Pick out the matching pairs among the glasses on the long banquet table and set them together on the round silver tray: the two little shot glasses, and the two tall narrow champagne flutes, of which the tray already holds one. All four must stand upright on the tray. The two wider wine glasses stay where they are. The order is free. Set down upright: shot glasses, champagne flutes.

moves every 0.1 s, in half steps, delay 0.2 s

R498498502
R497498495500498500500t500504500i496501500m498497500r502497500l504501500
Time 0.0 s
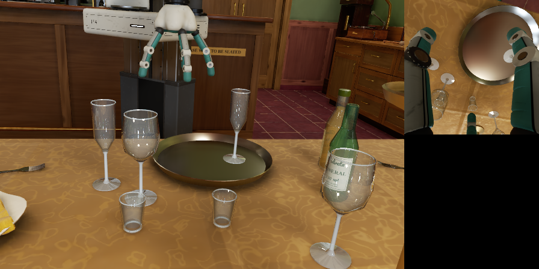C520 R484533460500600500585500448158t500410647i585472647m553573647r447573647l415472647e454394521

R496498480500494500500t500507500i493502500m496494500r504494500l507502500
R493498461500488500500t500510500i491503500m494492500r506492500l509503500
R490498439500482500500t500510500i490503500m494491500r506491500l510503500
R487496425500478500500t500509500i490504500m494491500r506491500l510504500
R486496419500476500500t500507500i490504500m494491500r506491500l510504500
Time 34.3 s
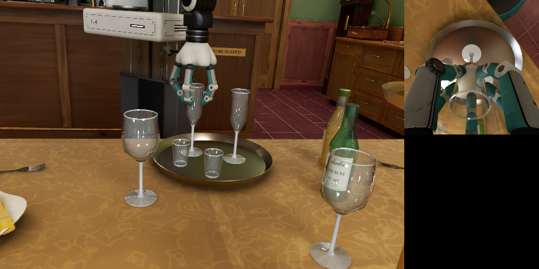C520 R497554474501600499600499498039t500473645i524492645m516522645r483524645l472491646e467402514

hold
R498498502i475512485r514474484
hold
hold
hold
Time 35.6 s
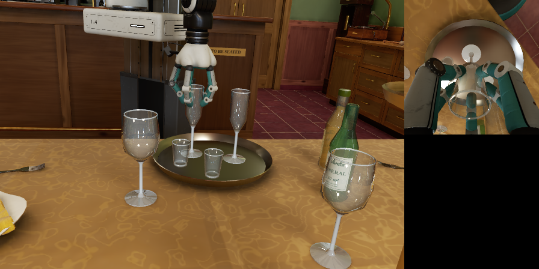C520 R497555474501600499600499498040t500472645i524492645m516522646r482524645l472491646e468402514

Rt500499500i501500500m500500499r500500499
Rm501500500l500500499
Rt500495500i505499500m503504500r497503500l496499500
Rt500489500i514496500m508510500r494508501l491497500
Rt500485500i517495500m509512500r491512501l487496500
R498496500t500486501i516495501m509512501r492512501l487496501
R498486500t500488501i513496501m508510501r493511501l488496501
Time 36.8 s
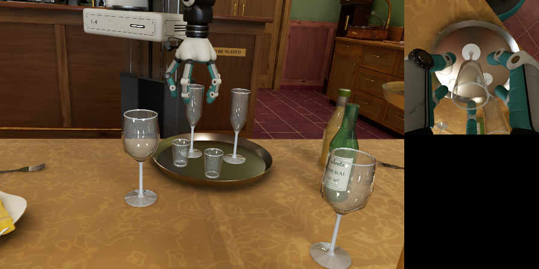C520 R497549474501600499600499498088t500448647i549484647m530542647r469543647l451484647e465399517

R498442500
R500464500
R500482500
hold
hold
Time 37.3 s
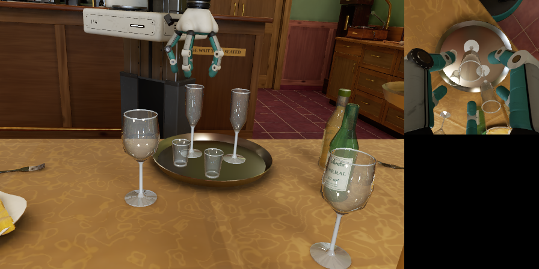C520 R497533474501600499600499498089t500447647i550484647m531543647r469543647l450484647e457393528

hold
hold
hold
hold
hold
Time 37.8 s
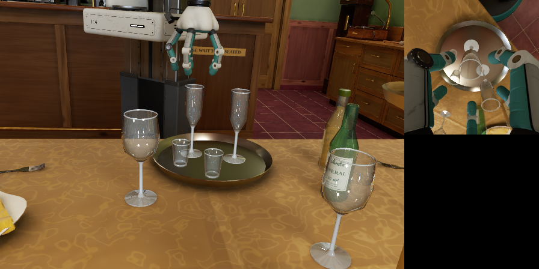C520 R497533474501600499600499498089t500447647i550484647m531543647r469543647l450484647e457393528

hold
hold
hold
hold
hold
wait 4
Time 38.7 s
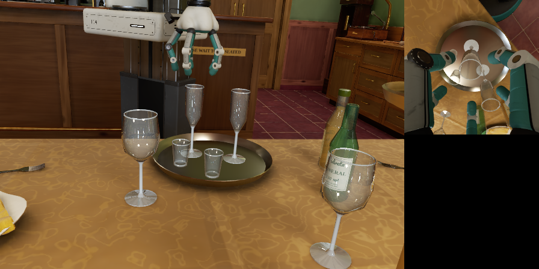C520 R497533474501600499600499498089t500447647i550484647m531543647r469543647l450484647e457393528

done
